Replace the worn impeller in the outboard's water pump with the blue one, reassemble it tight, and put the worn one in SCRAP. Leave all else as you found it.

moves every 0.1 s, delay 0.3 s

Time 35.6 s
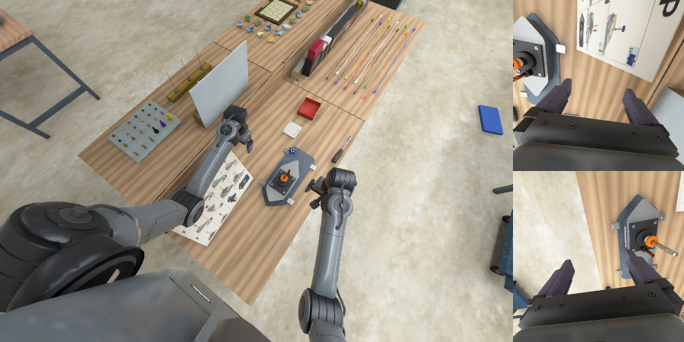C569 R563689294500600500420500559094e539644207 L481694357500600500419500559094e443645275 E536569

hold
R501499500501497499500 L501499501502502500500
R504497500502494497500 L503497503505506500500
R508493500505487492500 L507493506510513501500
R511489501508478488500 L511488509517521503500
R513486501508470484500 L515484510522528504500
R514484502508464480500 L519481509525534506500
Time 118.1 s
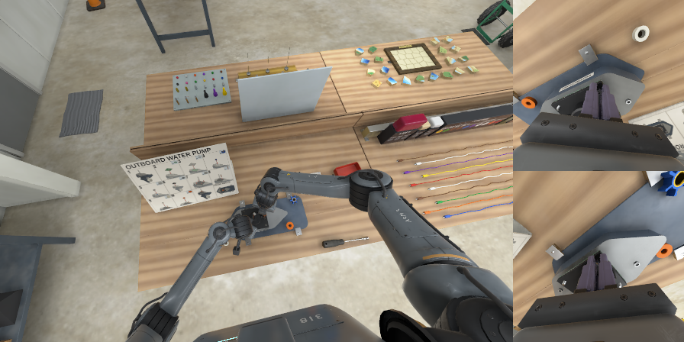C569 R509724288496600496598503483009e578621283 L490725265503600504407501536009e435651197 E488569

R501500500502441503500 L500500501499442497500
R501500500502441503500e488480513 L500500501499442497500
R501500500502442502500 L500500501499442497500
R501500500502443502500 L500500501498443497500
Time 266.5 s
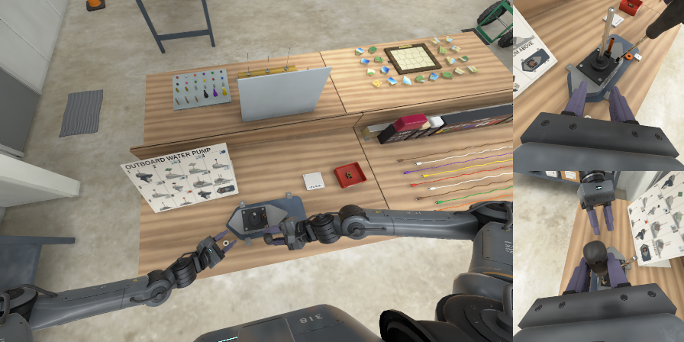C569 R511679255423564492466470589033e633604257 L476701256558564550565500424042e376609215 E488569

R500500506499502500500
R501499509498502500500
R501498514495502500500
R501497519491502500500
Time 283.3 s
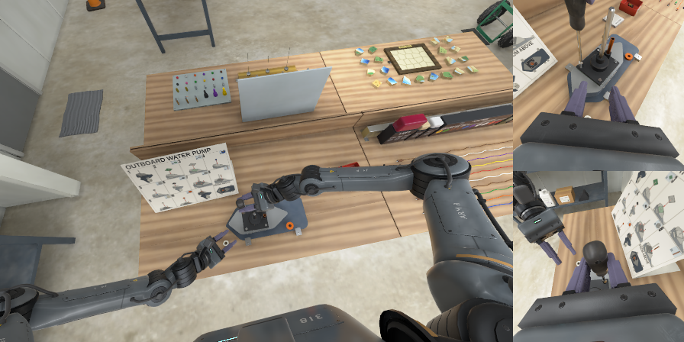C569 R485680284420558485480498598033e607602285 L476702256558564550565500424042e376609216 E488569

R500500501500514500500
R500500502500517500500
R500500502500519500500
R500500502500519501500
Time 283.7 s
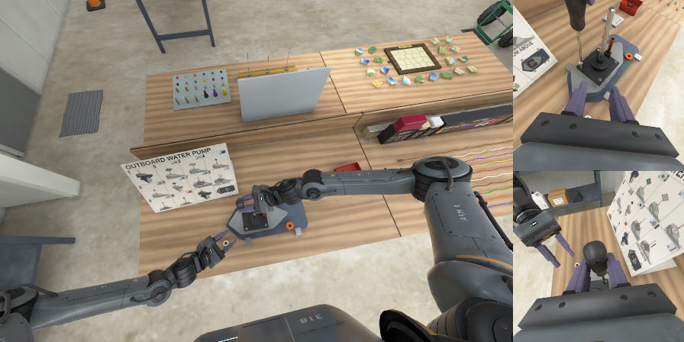C569 R485680284419558492489498599033e608604283 L476702256558564550565500424042e376609216 E488569

R500500502500519501500
R500500502500519500500
R499499502500520500500
R500499502500520501500
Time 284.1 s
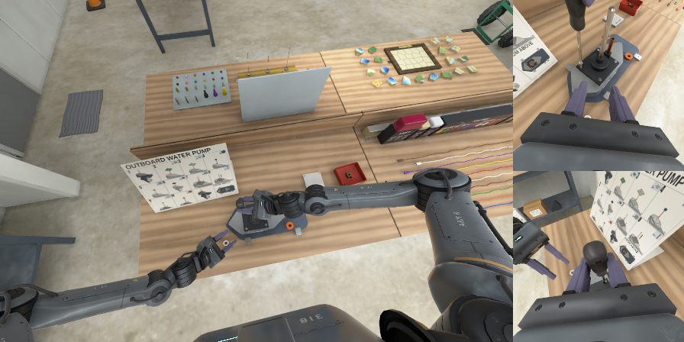C569 R485680284420558513515498599033e611608278 L476702256558564550565500424042e376609216 E488569

R500499502501519501500
R500499502500519501500
R499499502500520501500e484523489
R499499502501520501500
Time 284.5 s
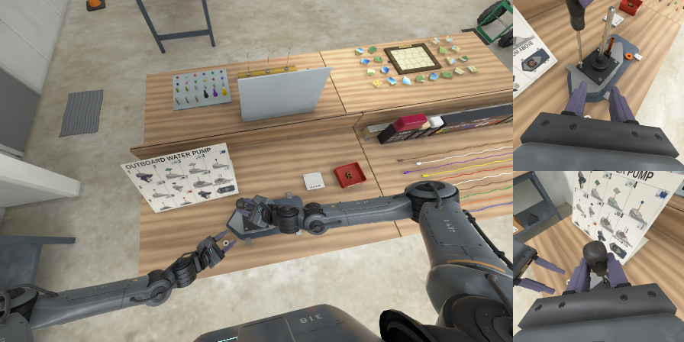C569 R486680284427558535541498591033e611616273 L476702256558564550565500424042e376609216 E488569

R500499502501520501500
R500499503500520501500
R500499503500520501500
R500499502501519501500
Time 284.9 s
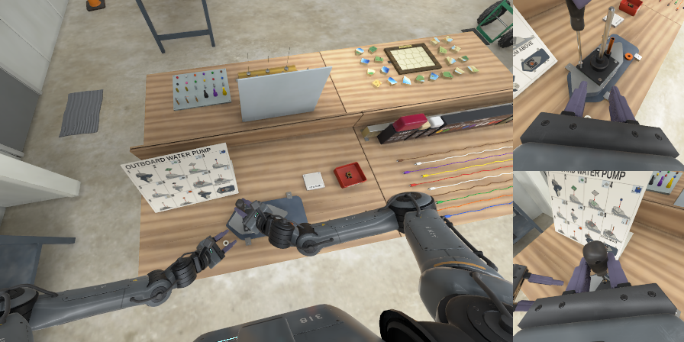C569 R486680284439559553564497577033e605625268 L476701256558564550565500424042e376609216 E488569

R500499502501517501500
R500499502500514501500
hold
R500499501501504501500
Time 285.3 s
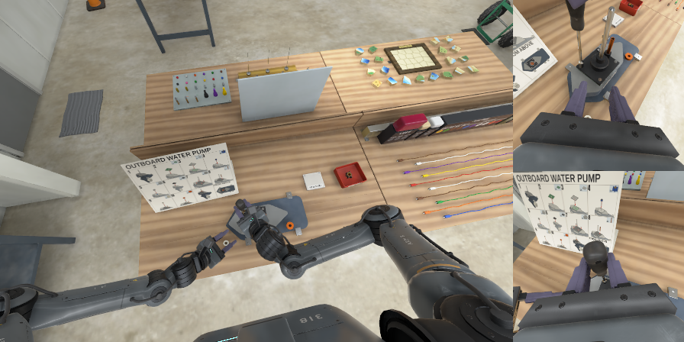C569 R486680285455559567582497558033e592636261 L476701256558564550565500424042e376609216 E488569

hold
hold
R499496502501497501500
R499492501501493501500
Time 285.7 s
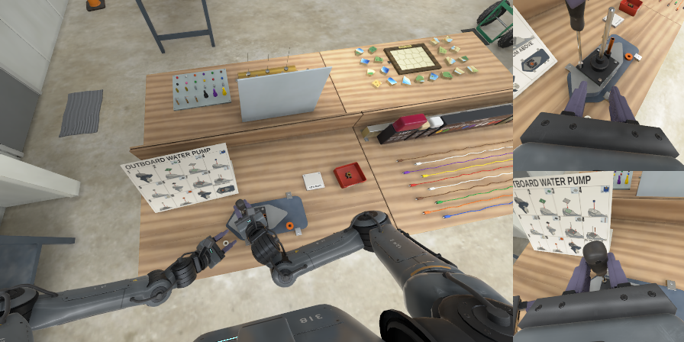C569 R486680285460559570586498551033e585640258 L476702256558564550565500424042e376609216 E488569

R499485500501493501500
R499482498500493500500
R498485495500487500500
R498491492501480500500
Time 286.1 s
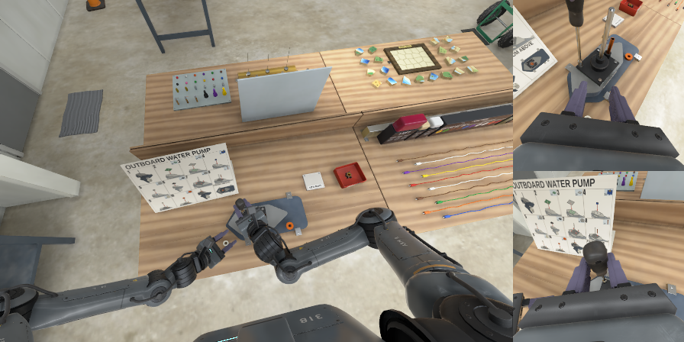C569 R486678285455558568583498556033e588638259 L476702256558564550565500424042e376609215 E488569

R499496488500475500500
R499499486500473500500
R500500485500472499500
R501500484500472499500e520464520
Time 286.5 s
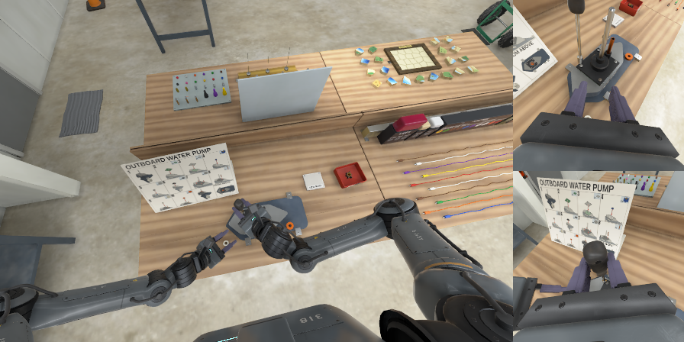C569 R485672282441558557568497573033e598630265 L476702256558564550565500424042e376609215 E488569

R502501482500472498500e513468518
R503502480502473497500e508475514
R505504478505474496500
R506505477507474496500 L500500500
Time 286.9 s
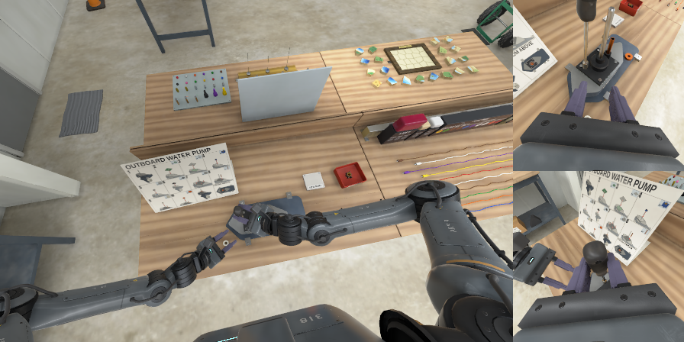C569 R485672276424558529534496594033e611615273 L476701256558564550565500424042e376609215 E488569

R506505476508474497500
R505505476508475498500
R505505475509475499500
R506505476509475500500
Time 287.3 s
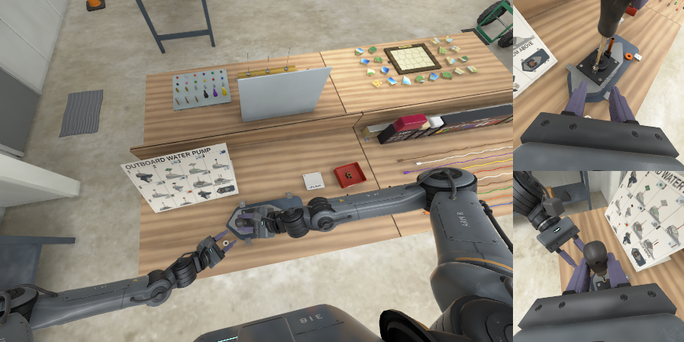C569 R487674266421561503494488599033e613607278 L476702256558564550565500424042e376609216 E488569

R506505478508476500500
R505503481507479500500
R503502488504488500500
R502501496501496500500
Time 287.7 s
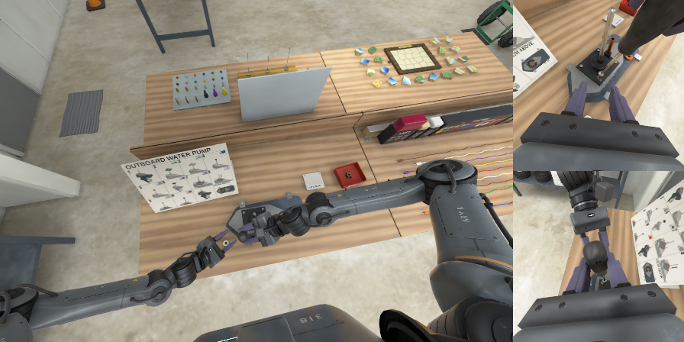C569 R489676255424563482458475587033e611604281 L476702256558564550565500424042e376609216 E488569

hold
hold
hold
hold
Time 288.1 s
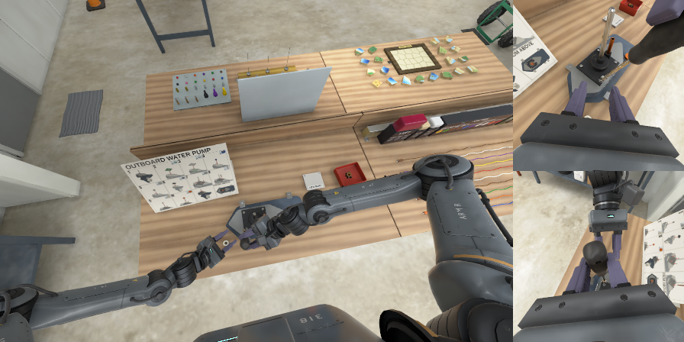C569 R490677251428564473445471578033e609602284 L476702256558564550565500424042e376609216 E488569

hold
R503506501
R505511502
R505511502
R502508501
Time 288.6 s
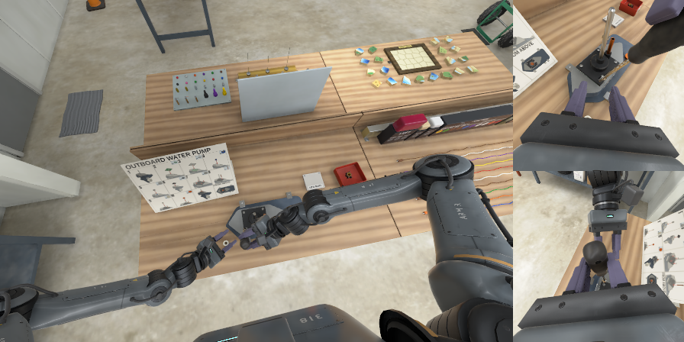C569 R490677251428564474445471579033e609602284 L476702256558564550565500424042e376609216 E488569

R500504502501500500500
R499501504500501500500
R499501507
R498501509498501500500
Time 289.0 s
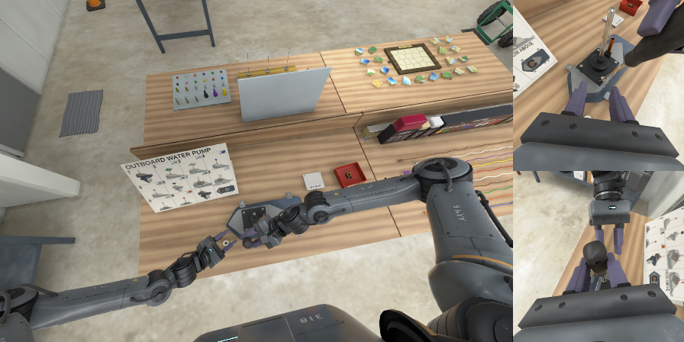C569 R492681252428564474445471579033e609603282 L476702256558564550565500424042e376609216 E488569

R497500514495502498500
R495500519491503498500e492493509
R495500522489503497500e490494509
R495501522488503497500
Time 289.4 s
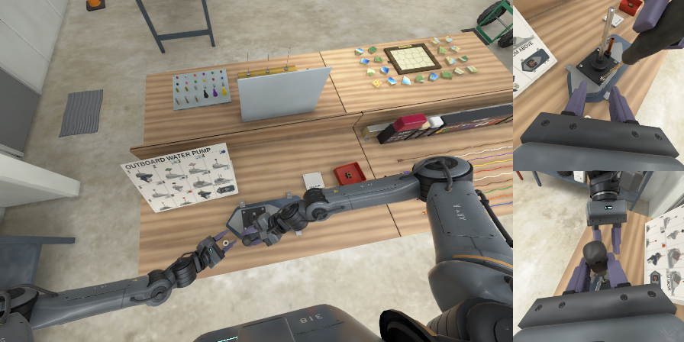C569 R491680254428563471446475580033e609603283 L476702256558564550565500424042e376609216 E488569

R496499517490503498500
R497499512494502499500
R499500507497502499500
R499500503
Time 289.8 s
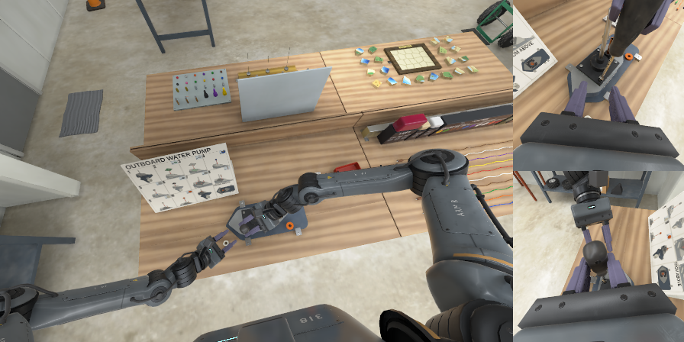C569 R489680263429560462449493585033e605601286 L476702256558564550565500424042e376609216 E488569

hold
hold
hold
hold
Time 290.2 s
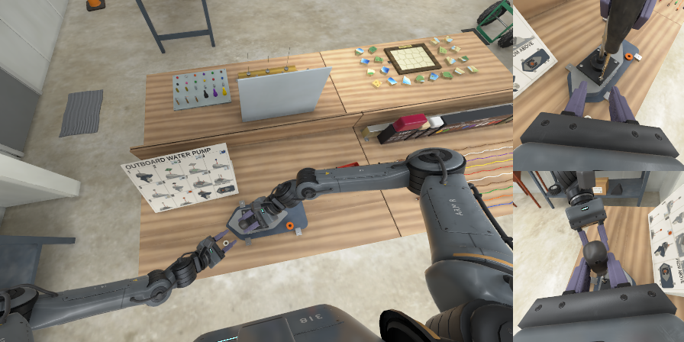C569 R489680265429559461450498587033e604601287 L476702256558564550565500424042e376609216 E488569

R500500501
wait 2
R500500502501504500500
R500501502501509500500
R500501501501514501500
R500501502501518501500
R499501502501519500500
R499501502501519500500
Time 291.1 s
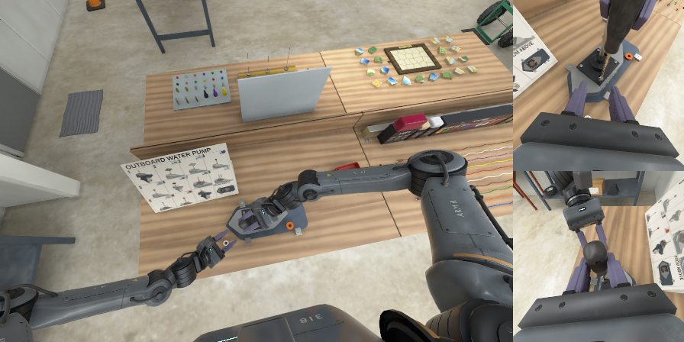C569 R489680265427559465455498589033e605602286 L476702256558564550565500424042e376609216 E488569

R499500502501519500500
R499500502501520500500
R499500503501520501500
R500500503501519501500
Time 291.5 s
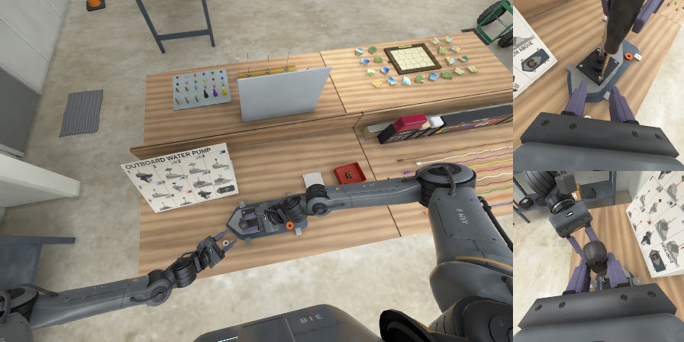C569 R489680265421559485479498598033e612606279 L476702256558564550565500424042e376609216 E488569

R500500503501519501500
R499500503501520500500e498518486
R499500503501520500500
R500500503501519501500
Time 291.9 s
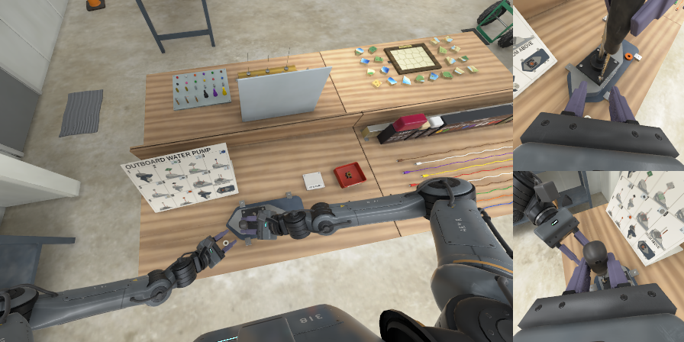C569 R489680265419559507507498600033e615612272 L476702256558564550565500424042e376609216 E488569

R500500503501520501500
R499500503501520501500
R499500503501520500500
R499500503501520501500
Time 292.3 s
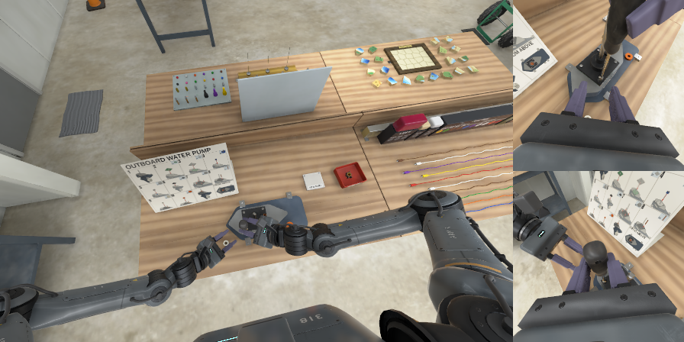C569 R489680266424559528533498594033e614619266 L476702256558564550565500424042e376609216 E488569

R500500503501520501500
R500500503501519501500e469528476
R500500503501517501500e463520494
R500500502501514501500e455509518
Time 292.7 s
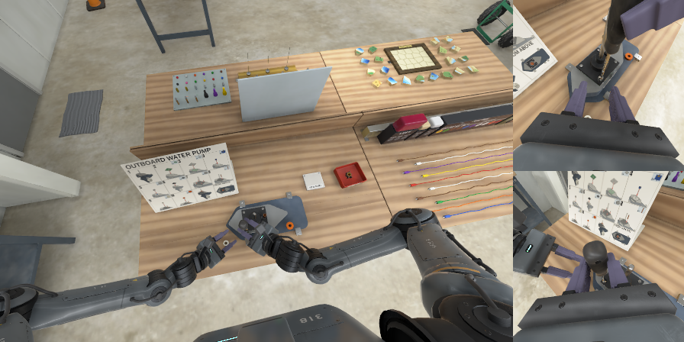C569 R489680266435559548558497582033e608631256 L476702256558564550565500424042e376609216 E488569

Re466502520
R499500503501504500500
R500500502
hold
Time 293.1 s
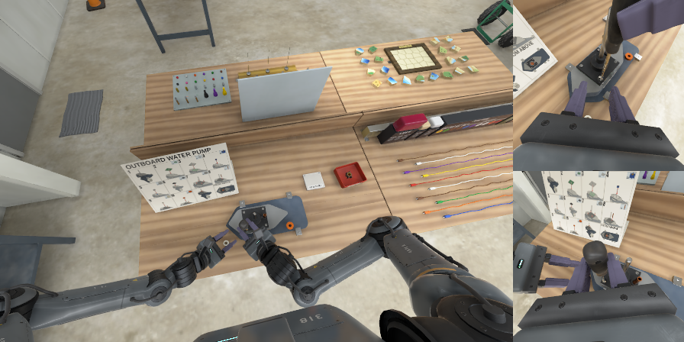C569 R489680266447559561574498567033e593639255 L476702256558564550565500424042e376609216 E488569

hold
R499497502501498500500e507498502
R499492502501493500500e515491508
R501485501502494501500e513491509
